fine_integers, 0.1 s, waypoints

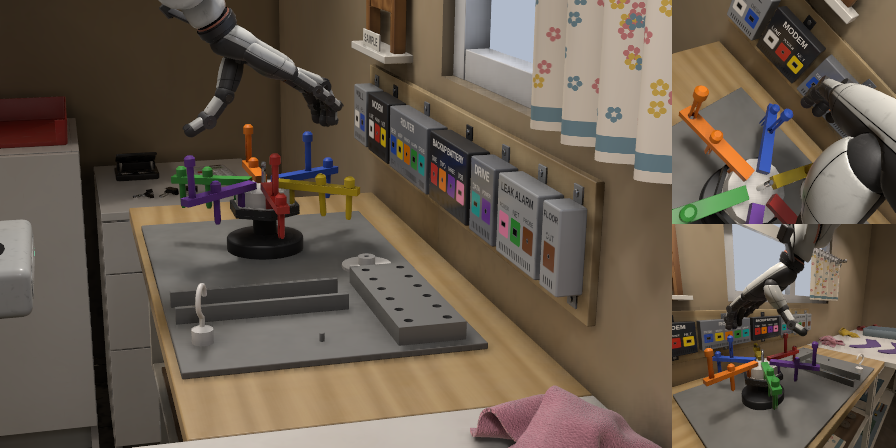R 561 41 203, -2 -1 -100, 96 27 -2, 136, tips 21 -52 149, 29 184 148, 6 185 148, -18 186 143, -45 180 115. Base. Camera 243 -1760 583, 23 93 -28, 97 -24 0
56135,4111,20254,-18921,-24873,296,13630,2082,-5198,14933,2950,18420,14768,566,18496,14833,-1757,18563,14322,-4488,17980,11505,0,0,0

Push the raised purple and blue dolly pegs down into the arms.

54486,4114,20254,-15318,-27247,313,13630,2100,-5241,14830,2945,18433,14760,570,18544,14886,-1773,18552,14347,-4484,17983,11500,48,-14,5
